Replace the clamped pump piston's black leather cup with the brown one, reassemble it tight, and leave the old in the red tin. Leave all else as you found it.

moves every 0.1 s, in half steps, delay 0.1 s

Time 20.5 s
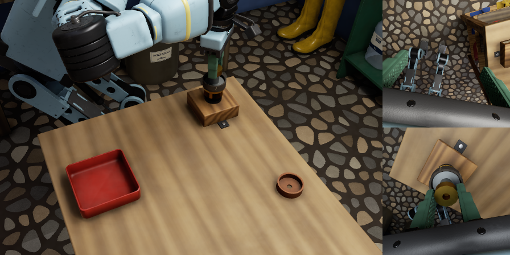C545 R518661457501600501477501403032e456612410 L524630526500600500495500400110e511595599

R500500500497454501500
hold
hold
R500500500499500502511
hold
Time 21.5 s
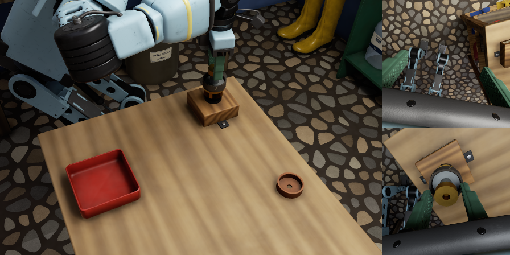C545 R518661457500600500513500401043e457612410 L524630526500600500495500400110e511595599

R500500500500614500500
R500498500499618497500e497494501
R500500500499618497500
R500500500500618500500
R500500500500618500500
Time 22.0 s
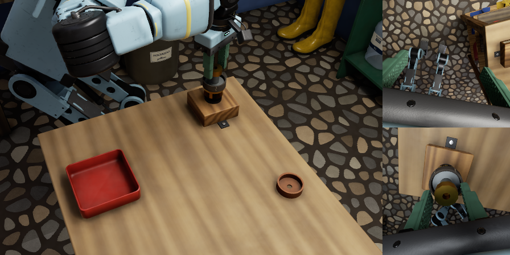C545 R518661457500600500421500439043e456609411 L524630526500600500495500400110e511595599

R500500500500618500500
R500500500501618498500e495492503
R500500500499618497500
R500500500498618499500
R500498500500618500500
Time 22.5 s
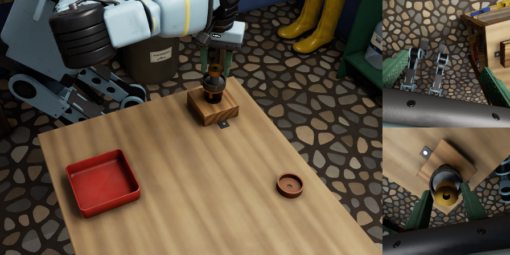C545 R518661457500600500405500533043e455606412 L524630526500600500495500400110e511595599

R500500500500618500500e496486505
R500500500500618500500
R500500500498618499500
R500500500498618499500
R500500500499618497500
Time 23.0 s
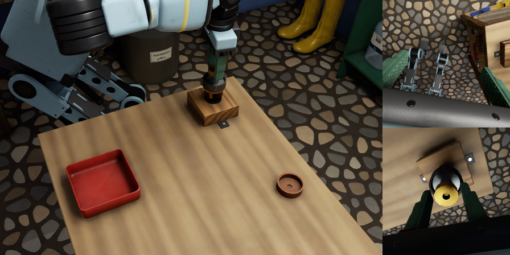C545 R518661457500600500485500599043e454601414 L524630526500600500495500400110e511595599

R500500500499618497500e494480511
R500500500500616500500
R500500500500616500500
R500498500500618500500
R498500499500618500500
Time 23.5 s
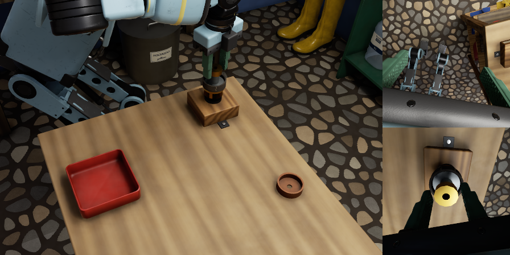C545 R518661457500600500581500559043e453594418 L524630526500600500495500400110e511595599

R500500500498618499500
R500500500498610499500e496464526
R500500500500570500500
hold
R500500500500504500500
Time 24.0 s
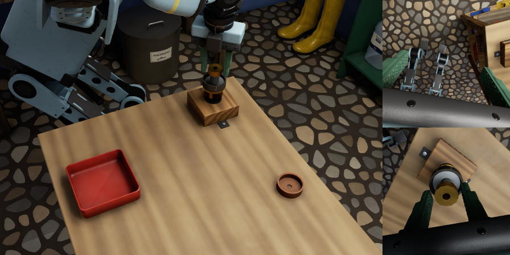C545 R518661457500600500595500468043e451586424 L524630526500600500495500400110e511595599

hold
hold
R500500500500498500460
R500500500500498500460
R500500500500500500460
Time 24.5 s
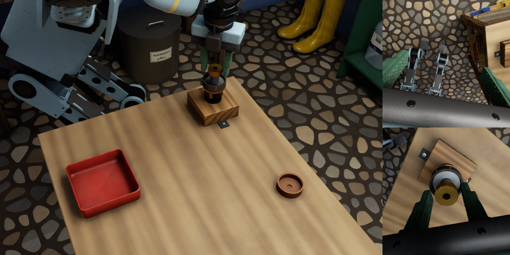C545 R518661457500600500594500467034e452585424 L524630526500600500495500400110e511595599

hold
R500500500500492500500
R500500500500452500500
R500500500500408500500
R500500500502386501500
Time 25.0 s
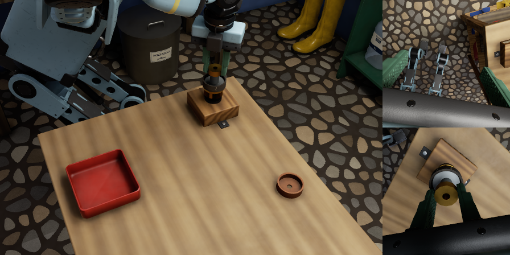C545 R518661457500600500600500490032e452589421 L524630526500600500495500400110e511595599

R500500500502382501500
R500500500501382503500e508540475
R500500500499382502500
R500500500501382503500
R500500500501382503500
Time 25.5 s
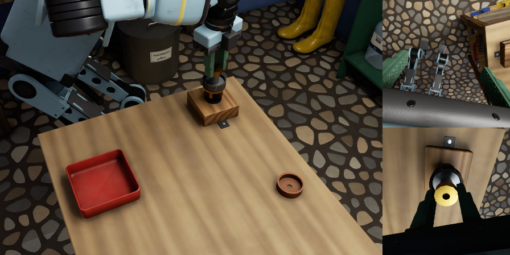C545 R518661457500600500555500584032e453598416 L524630526500600500495500400110e511595599

R500500500500382500500
R500500500500382500500
R500500500499382502500
R500500500502382501500e506524489
R500500500501382503500
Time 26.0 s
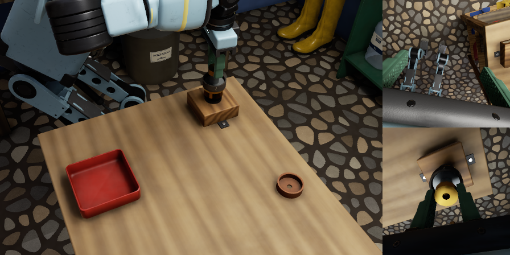C545 R518661457500600500451500587032e455604413 L524630526500600500495500400110e511595599

R500500500499382502500
R500500500501382503500
R500500500501382503500e504520493
R500500500501382503500
R500500500501382503500
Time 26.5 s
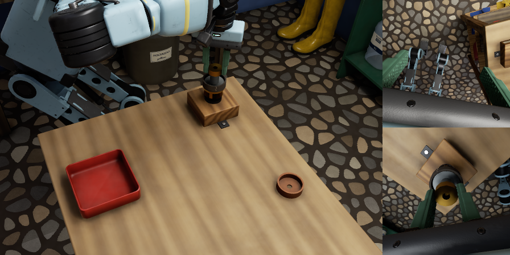C545 R518661457501600500400501497032e456608411 L524630526500600500495500400110e511596599

R500500500501382503500
R500500500499382502500
R500500500499382502500
R500500500499382502500e507510498
R500500500499382502500
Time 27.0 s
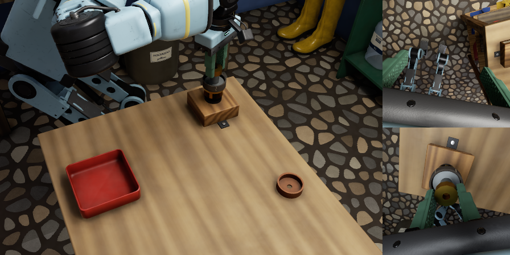C545 R518661457501600500457501410032e456611410 L524630526500600500495500400110e511595599

R500500500499390502500
R500500500499430502500
hold
hold
hold
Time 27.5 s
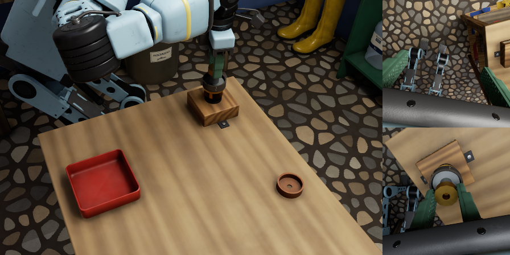C545 R518661457501600501518501402032e457612410 L524630526500600500495500400110e511595599

R500500500499500502511
hold
hold
hold
R500500500498526499500
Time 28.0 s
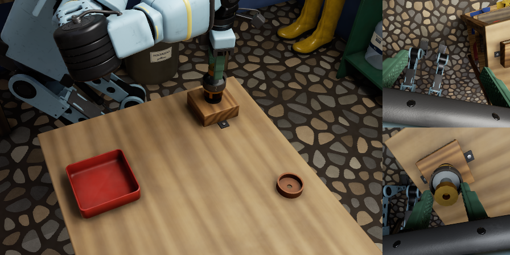C545 R518661457500600500518500402043e457612410 L524630526500600500495500400110e511595599

R500500500498572499500e500500500
R500500500500606500500
R500500500500616500500
R500500500499618497500
R500500500499618497500
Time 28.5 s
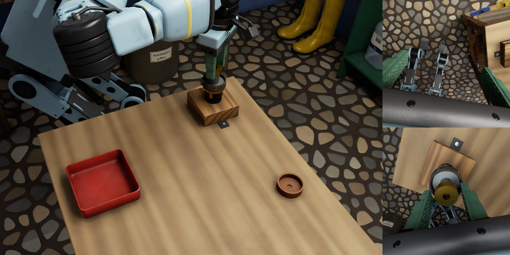C545 R518661457500600500435500424043e456610411 L524630526500600500495500400110e511595599

R500500500501618498500
R500500500500618500500e499492502
R500500500500618500500
R500500500500618500500
R500500500500618500500
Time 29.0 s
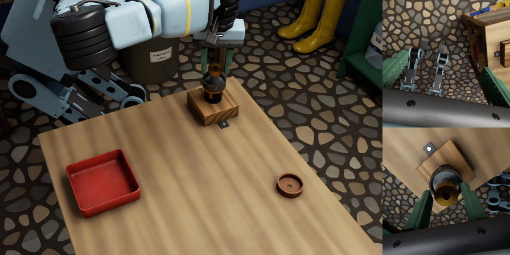C545 R518661457500600500402500522043e456607412 L524630526500600500495500400110e511595599

R500500500499618497500
R500500500499618497500e496488505
R500500500500616500500
R500500500500618500500
R500500500498618499500
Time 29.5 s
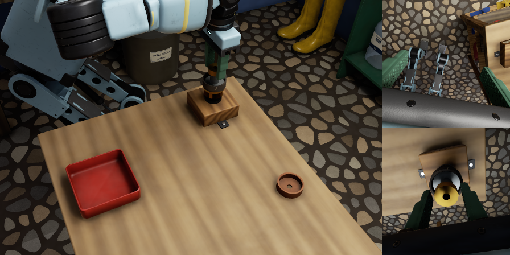C545 R518661457500600500464500593043e455603413 L524630526500600500495500400110e511595599

R500500500498618499500
R500500500501618498500e494480511
R500500500501618498500
R500500500500616500500
R500498500498616499500
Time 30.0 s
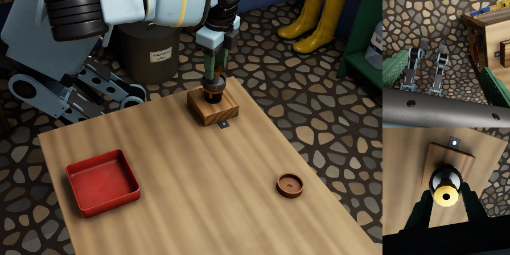C545 R518661457500600500566500575043e453597416 L524630526500600500495500400110e511595599

R500498500498618499500e496470520
R499500502500618500500
R500500500500618500500
R498500499500592500500
R498500499500546500500
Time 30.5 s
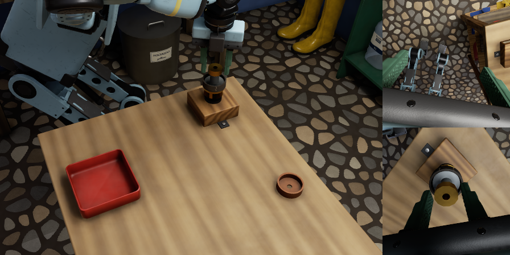C545 R518661457500600500597500478043e452588422 L524630526500600500495500400110e511595599

hold
hold
hold
R500500500500500500460
R500500500500500500460
